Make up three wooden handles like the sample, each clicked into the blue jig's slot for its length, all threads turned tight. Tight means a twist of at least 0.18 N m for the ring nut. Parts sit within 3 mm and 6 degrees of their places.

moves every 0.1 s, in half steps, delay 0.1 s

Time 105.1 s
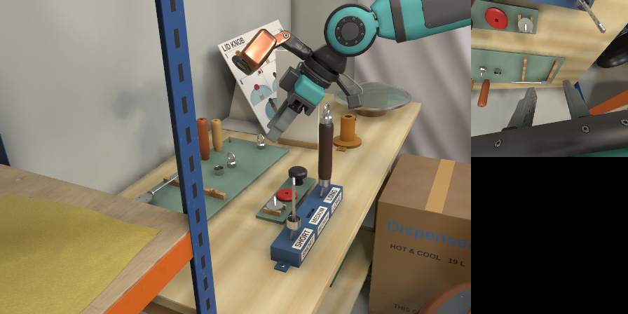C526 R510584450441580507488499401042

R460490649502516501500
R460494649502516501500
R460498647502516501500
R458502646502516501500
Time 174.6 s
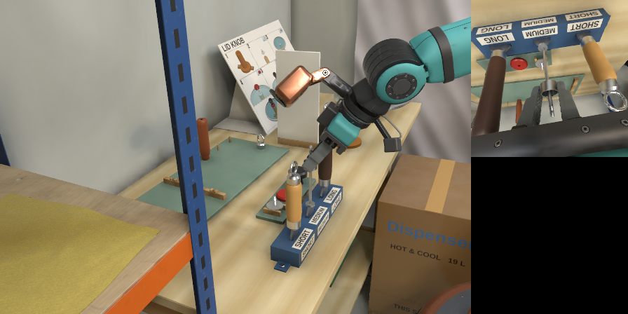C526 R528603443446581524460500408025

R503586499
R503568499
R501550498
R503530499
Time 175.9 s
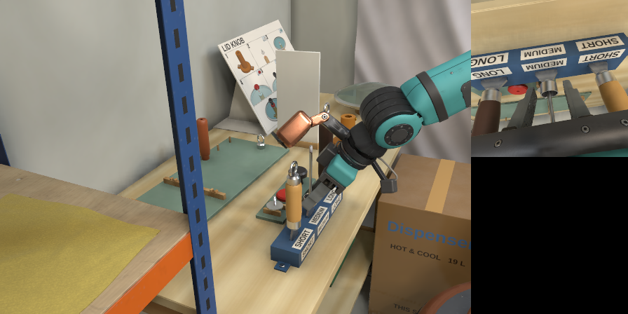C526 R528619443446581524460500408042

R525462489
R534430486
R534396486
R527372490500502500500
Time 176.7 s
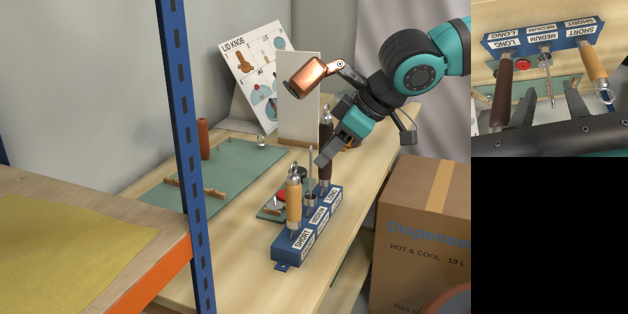C526 R534593441446581525459500409042

R471370545500504500500
R452396570500504500500
R435428595500506500500
R423458612
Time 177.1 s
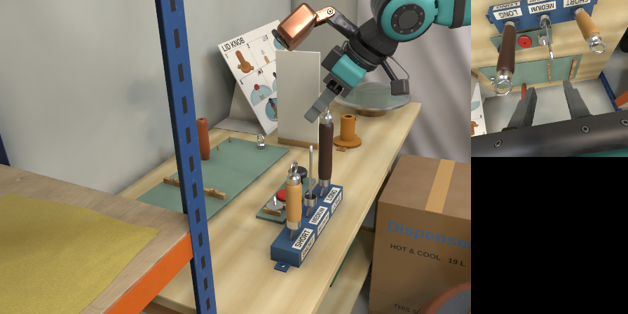C526 R528572450447581525457500410042

R418478621501506503500
R417490624
R419496625501504503500
R419498625502504501500
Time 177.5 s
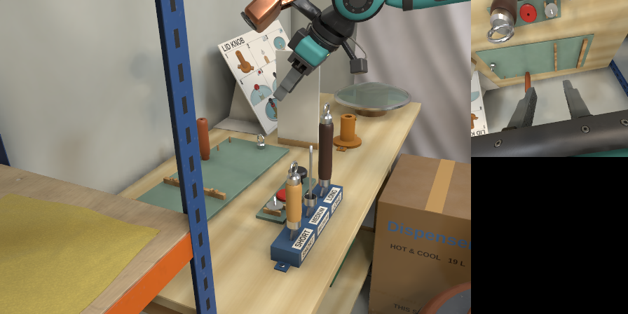C526 R516570466447581526455500411042

R419498625502504501500
R417498624502504501500
R417498624502504501500
R417498624502504501500
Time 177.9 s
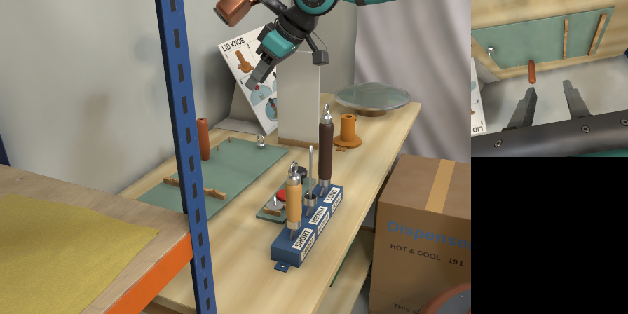C526 R502570487448581528453500412042

R419498625502504501500
R419504625501504503500
R420514623501506503500
R427536613
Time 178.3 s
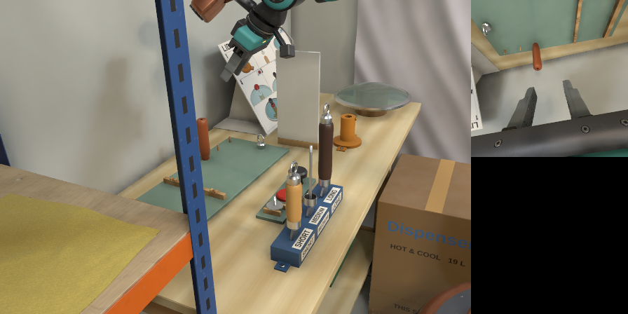C526 R489571506448581529451500413042

R440568594502506501500
R457598568
R474622540502504501500
R482626524
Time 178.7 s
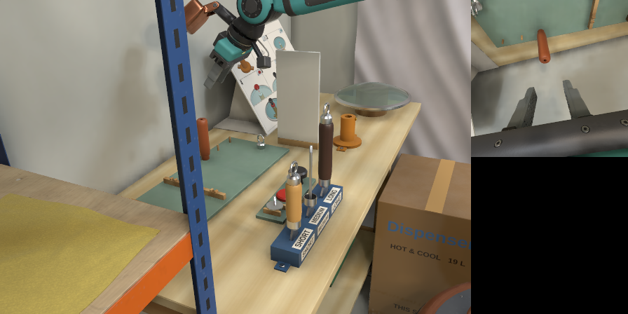C526 R480583519449580530449500414042

R480616517
R480586515499502502500
R484552510
hold
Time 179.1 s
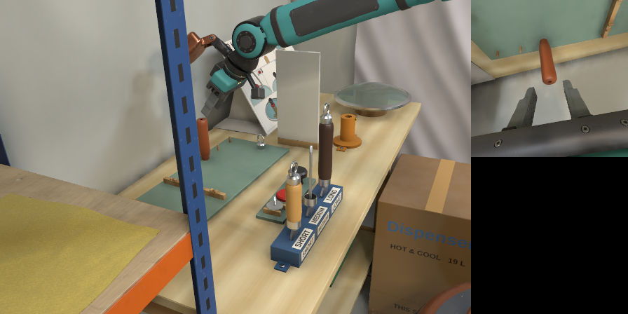C526 R477599521449580531448500414042

hold
hold
hold
R492514506
R483530513
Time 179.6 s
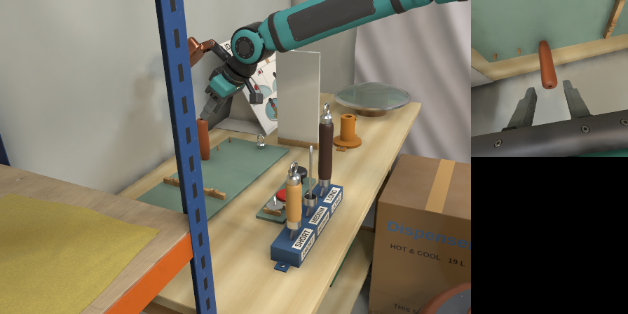C526 R477600521449580531448500415042

R475546519501500498500
R470548520
R475542517
R479532512
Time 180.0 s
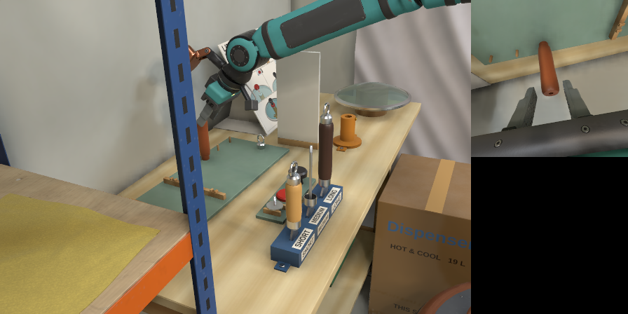C526 R473606524449580531448500415042

R489520509
R494508504
hold
R502498501500500500460
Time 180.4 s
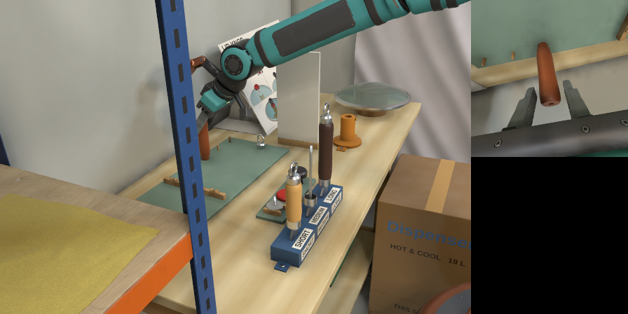C526 R470610525449580531448500415042

R503498499500500500460
R503498499500500500471
hold
R502492501
R502470501
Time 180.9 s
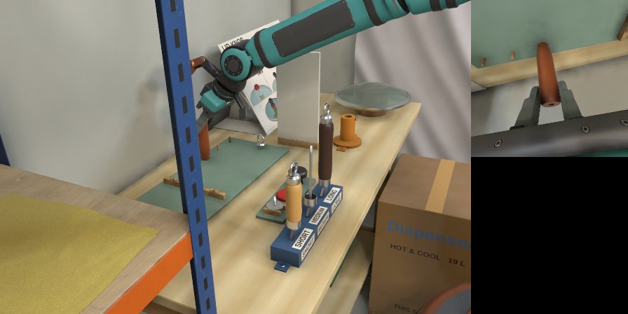C526 R470610525449580531448501415028

R503444499
R510420489
R522410471
R542416442499502502500
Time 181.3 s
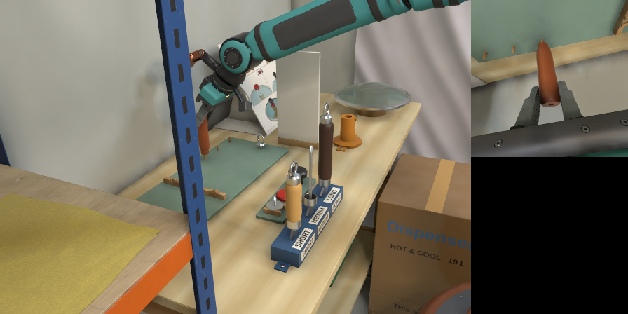C526 R471603525449581531448500415028

R562424413
R578432391
R583438380500502500500
R586440379
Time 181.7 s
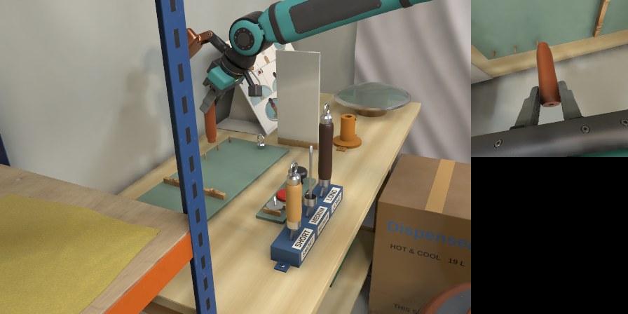C526 R480592512449580532447500415028

R586442379500504500500
R588442379
R587440377
R587440377500502500500
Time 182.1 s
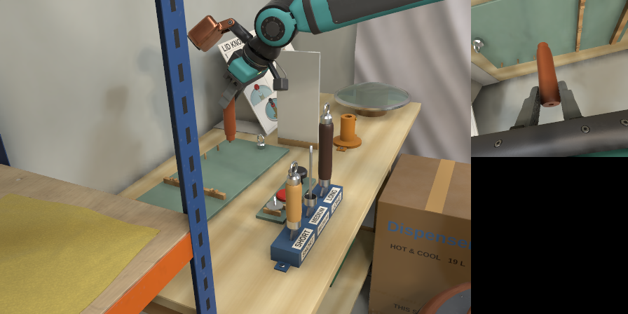C526 R491584496449580533446500416028

R587440377498502499500
R587440377498504499500
R588440379
R588440379
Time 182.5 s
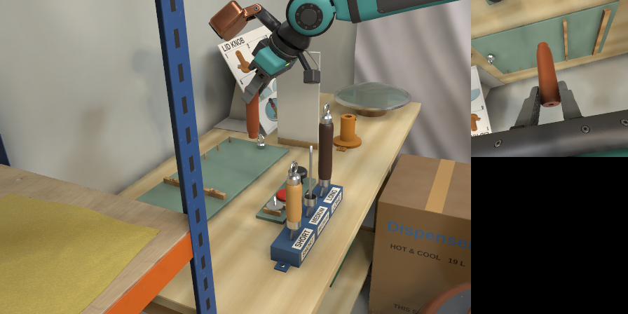C526 R506574475450580533445500417028

R588442377500502500500
R587440377500502500500
R583444380
R574466396498502499500
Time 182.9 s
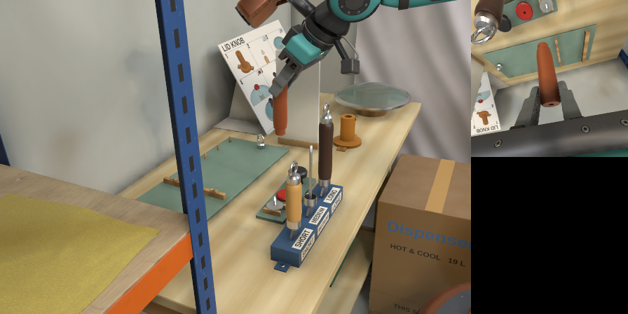C526 R517566459450580534444500417028

R559492416498502499500
R538506447
R520508471
hold
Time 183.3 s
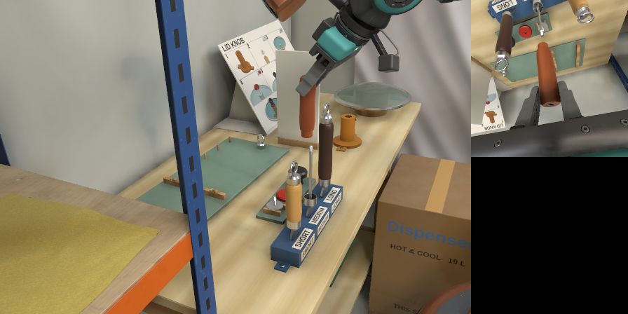C526 R528563444451580535442500418028

hold
hold
R501498498
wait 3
R501498496
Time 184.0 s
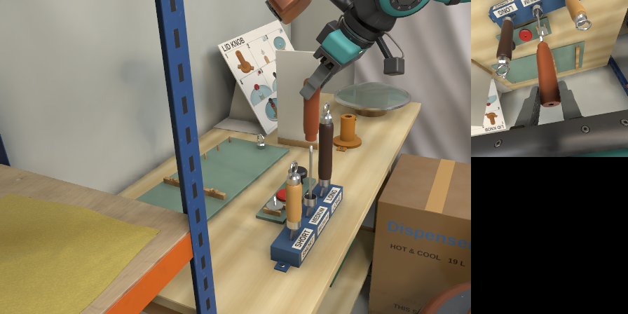C526 R528564444451580534443500418028

hold
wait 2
R501508498
R500518500
R502526501
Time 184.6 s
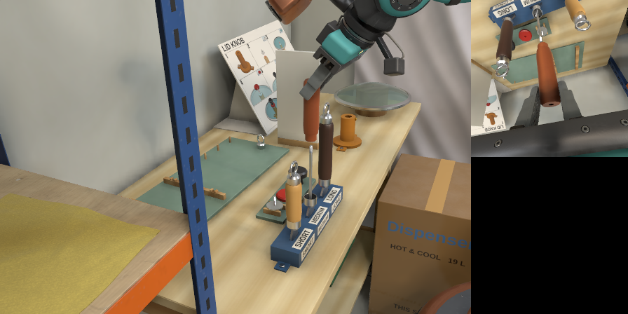C526 R528564443451580534443500418028

R502524501
R503516499
R503508499501500498500
R501504498
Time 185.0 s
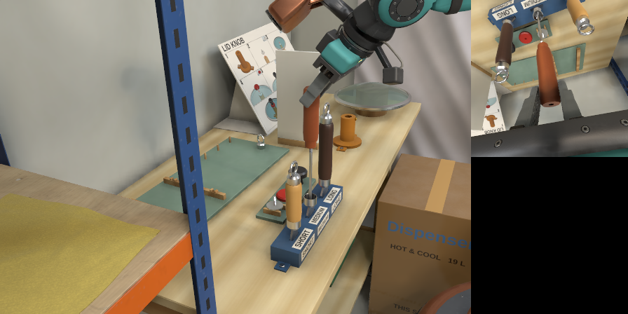C526 R528568444451580534443500418028

hold
hold
hold
R503522499
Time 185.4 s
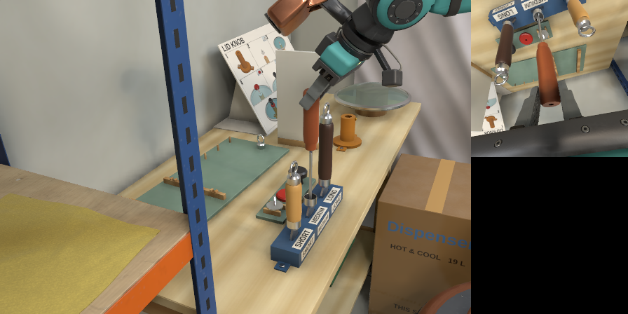C526 R528568444452580535443501418028

R501550498
R501580498
R501596498
R501604498
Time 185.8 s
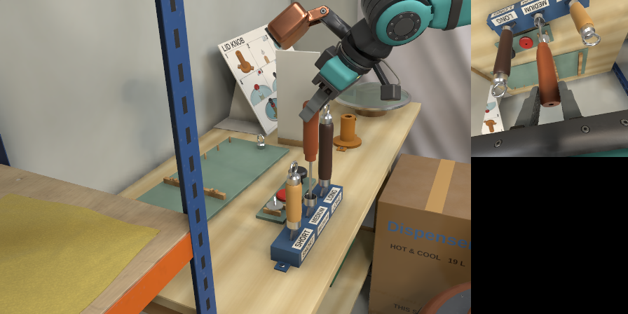C526 R528578444452580535442501418028

R501602496
R501586496
R501568496
R501552498
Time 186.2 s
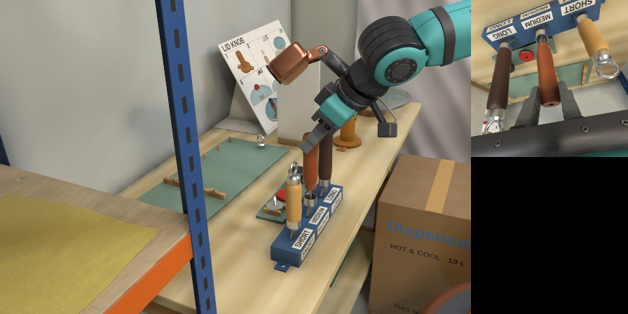C526 R528592444452580535442501418028

R501544498
R501530498
hold
hold
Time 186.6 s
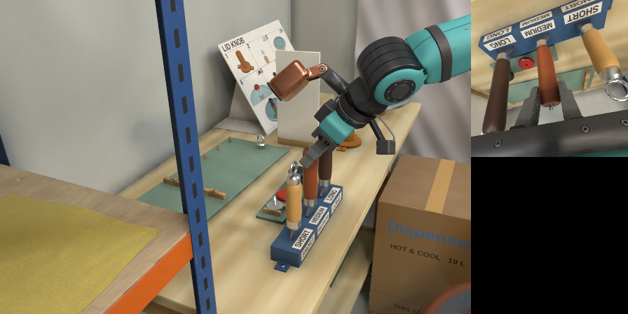C526 R528598444452580535442501418028

hold
R501500498500500500515
hold
hold
hold
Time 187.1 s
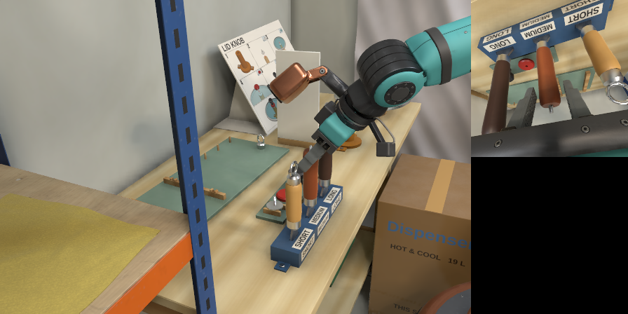C526 R528599443452580535442501418043

R501492498
R501466498
R501436503
R498402518499502497500
R495384541498506493489
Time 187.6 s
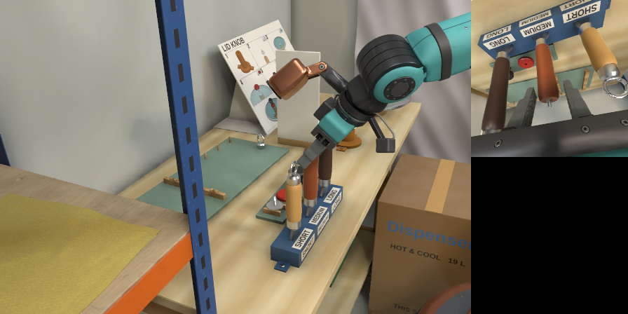C526 R528595443452580535442501418043

R488380568498510487500
R483386591497512482500
R479394609496514480500
R478400619497514478500
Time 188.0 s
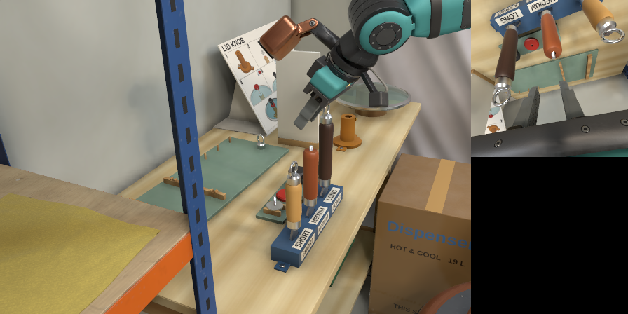C526 R526576454459584535439503421032

R475412627497514478500
R475426635497514478500
R472448642495514477500
R472470649495514477500
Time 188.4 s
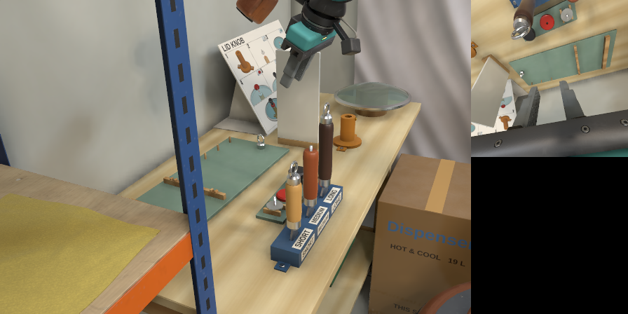C526 R522563473471589535434509425032

R469486652492514479500
R469500652492514480500
R471524646490514480500
R474550637487512481500
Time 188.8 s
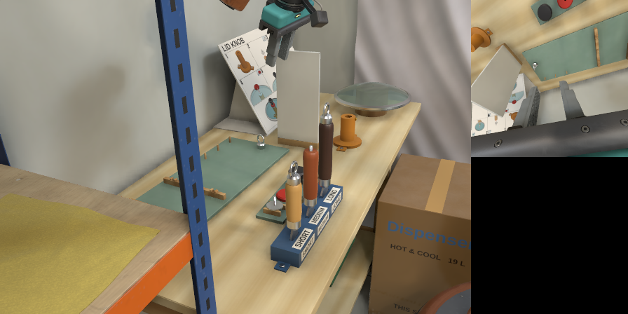C526 R517561496484593533430513430032

R479582622485512480500
R482604606485512482500
R485622590485512482500
R486630582484512484500
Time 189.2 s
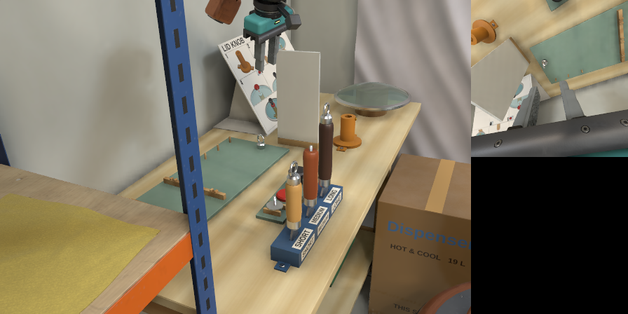C526 R513573515496597526427515433032

R486634575484510484500
R487636573483510486500
R487636572483510486500
R488636570485510487500
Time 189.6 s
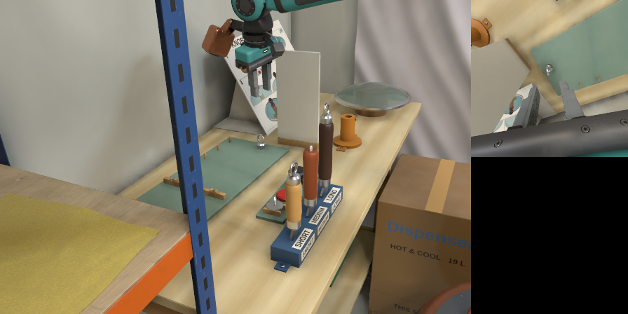C526 R510591525504598518425515436032

R492626556489508488500
R496612539492506491500
R498576518
R500540506
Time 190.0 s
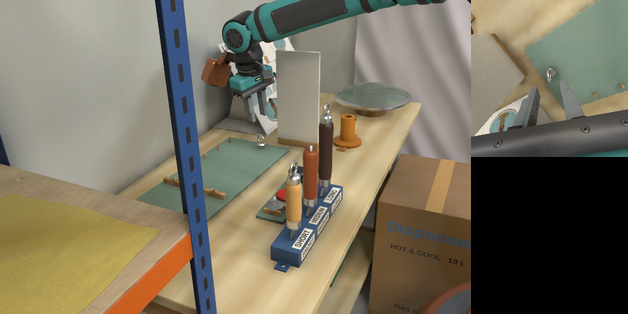C526 R509611535512599511423516438032

hold
hold
hold
hold
hold
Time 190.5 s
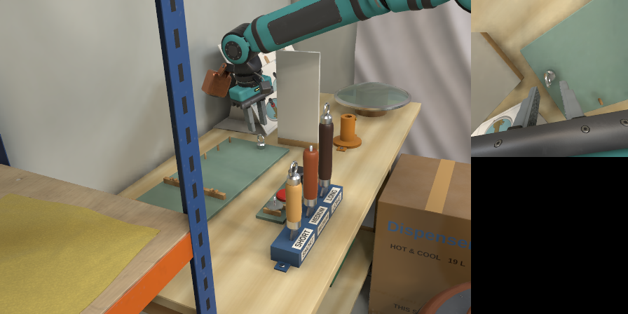C526 R508617535513599510423516439032

R502498501
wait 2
R505516504
R507534504499502502500
R510550508
R511552506499504502500
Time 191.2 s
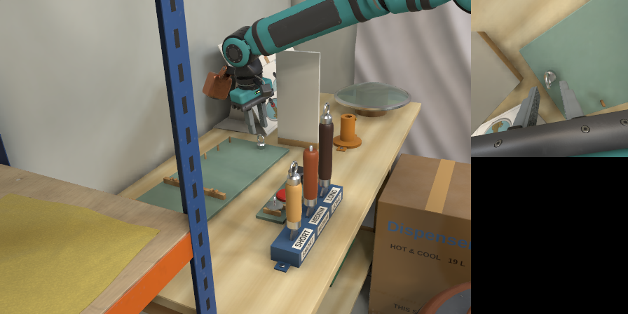C526 R509621536512599510422516439032

R509546505
R506536502
R504524501
hold
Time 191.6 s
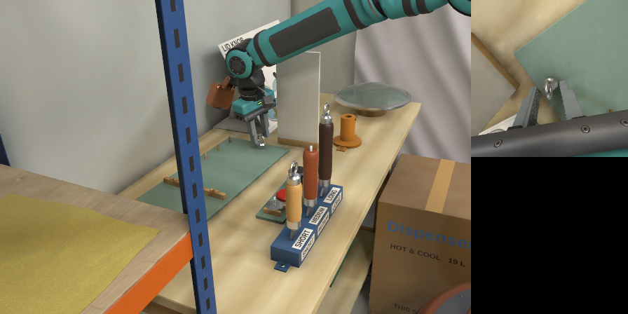C526 R510627537512599509421515440032

hold
R503498499500500500468
hold
hold
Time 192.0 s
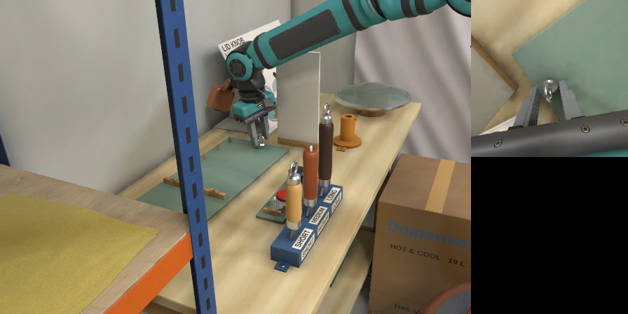C526 R510628537512599509421515440009

hold
R502494501
R501470496500496500500
R504444489500492500500
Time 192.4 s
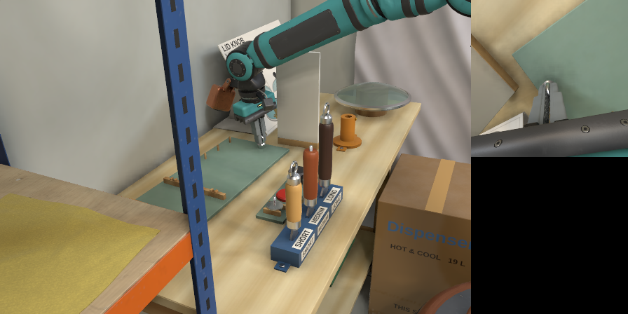C526 R510627537512599509422515440004

R508434469498478499500
R512438449498466499500
R515452435496454499500
R515460429496450499500
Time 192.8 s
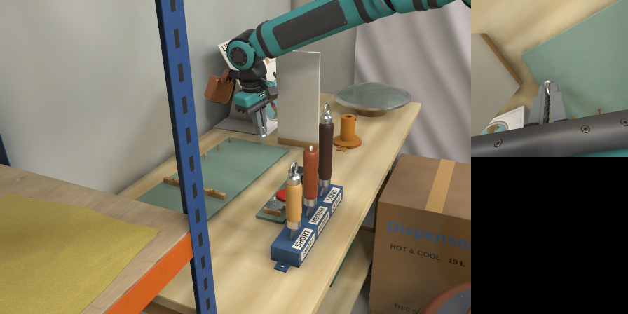C526 R511618531511599510431515429004

R513462427494448498500
R515464427494448498500
R516462425494448500500
R516462425494448500500
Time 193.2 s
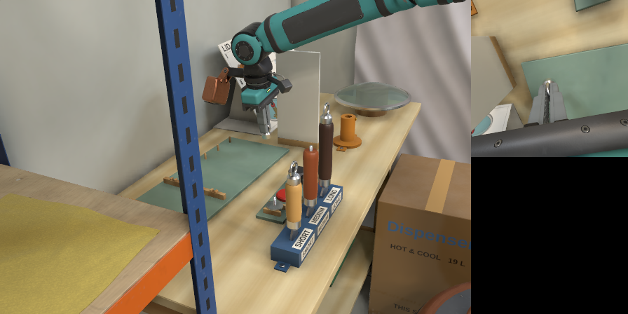C526 R513614521509599511451514414004

R516462425496448501500
R515462427496448499500
R516464425496448499500
R518464426494448498500
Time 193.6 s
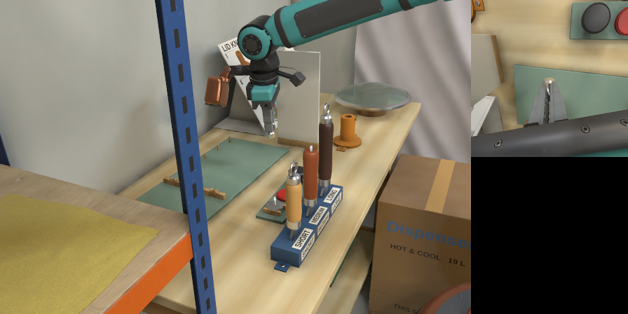C526 R515608510507599511476512404004

R516464425494448498500
R516462425494448498500
R516464425496448501500
R516462425496448501500
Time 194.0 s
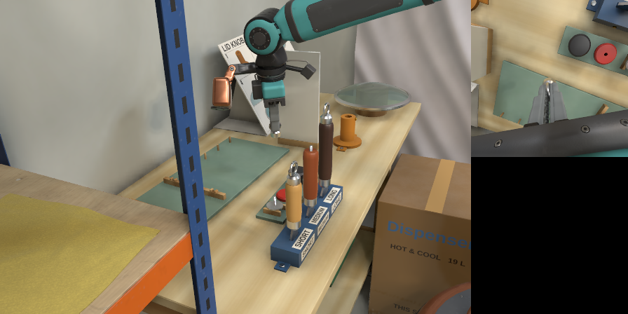C526 R517603499505599510504510401004

R518462426496448501500
R516462425494448498500
R516464425494446498500
R516464425494448498500
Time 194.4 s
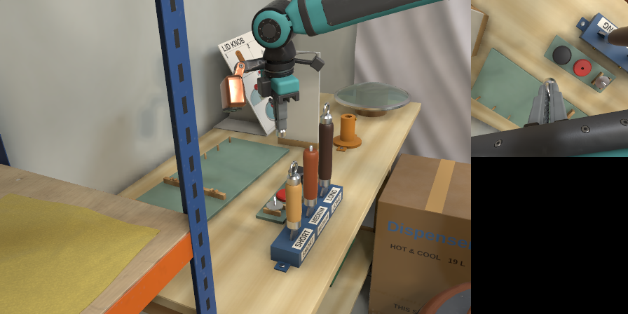C526 R520597486502600509535507407004

R516464425494448498500
R518462426496448499500
R518462426496448499500
R518464426496448499500
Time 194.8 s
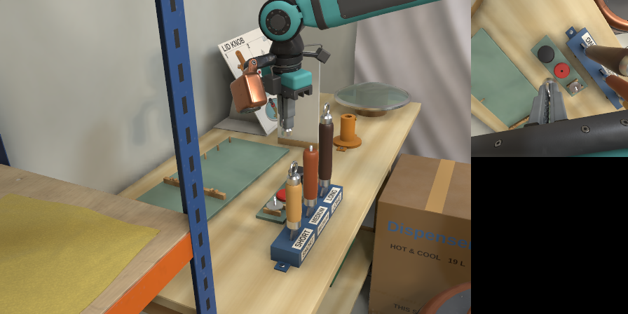C526 R522592475501600507560505420004

R517464423494448498500
R516464425494448498500
R517464423494448500500
R518464426494448500500
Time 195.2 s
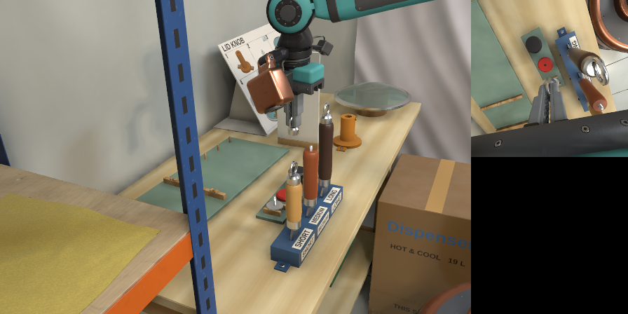C526 R524587465500600505577503437004

R519464424494446498500
R518462426494446498500
R517464423496448499500
R517468428496450499500
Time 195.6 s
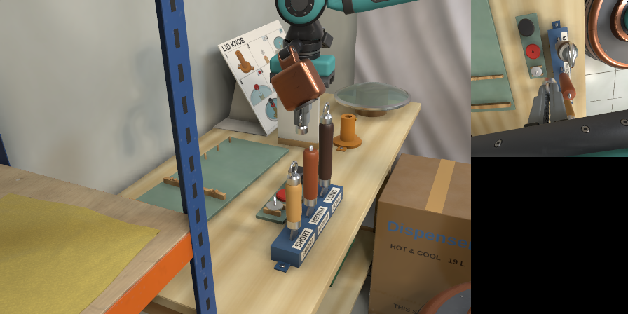C526 R527582452500600502593501464004

R517486436496456499500
R512506449496464499500
R508514469
hold
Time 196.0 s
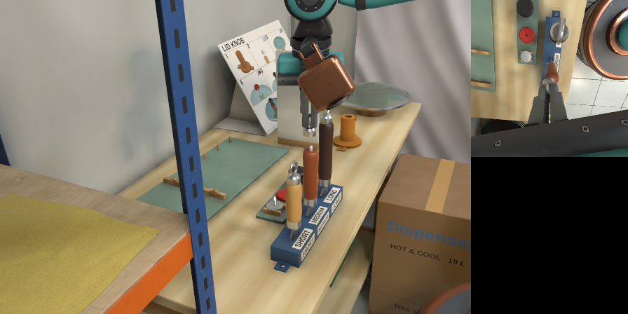C526 R529581443500600501599500484004

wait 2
R503498499
hold
R503500499
R502506501
R502514501
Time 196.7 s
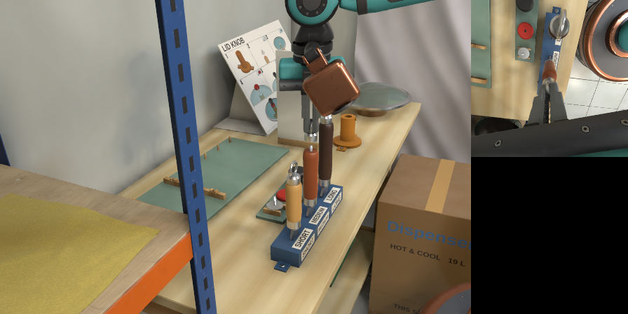C526 R529582443500600500599500486004

R502520501
R502522501
R502520501
R502518501500506500500
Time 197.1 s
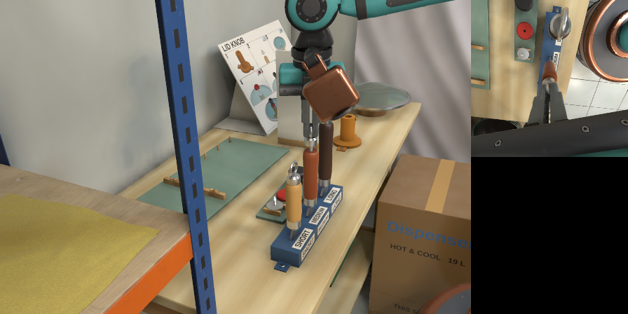C526 R529585443500600500599500486004

R503512499499544502500
R503506499499590502500
R501504498500628500500
R501504498500646500500
